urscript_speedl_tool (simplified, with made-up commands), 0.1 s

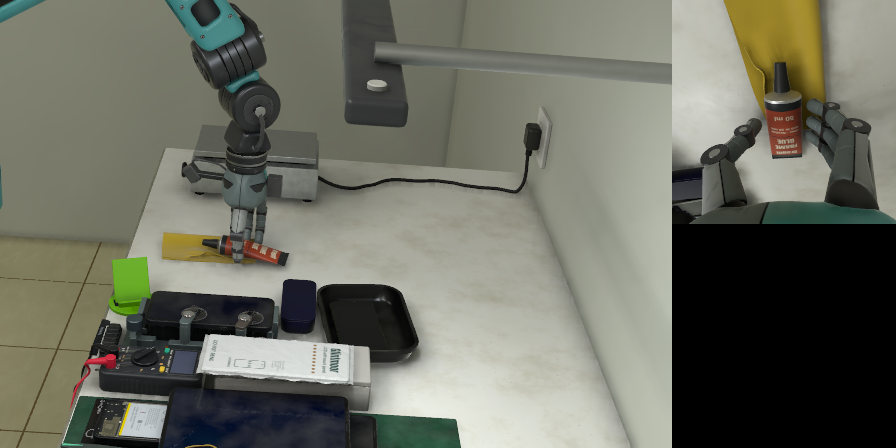R -80 765 1488, 0 100 0, 12 0 99, 47, tips 0 -31 122, 19 30 123, 0 30 123, -19 30 123. Camera 787, 3 44 90, 100 -8 0

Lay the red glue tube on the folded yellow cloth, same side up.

speedl(in_tool([0.000, 0.002, 0.006, 0.00, 0.00, 0.00]), a=5)
rq_move(141)
set_thumb([0.000, 0.000, 0.000])
set_index([0.000, 0.000, 0.000])
set_middle([0.000, 0.000, 0.000])
set_ring([0.000, 0.000, 0.000])
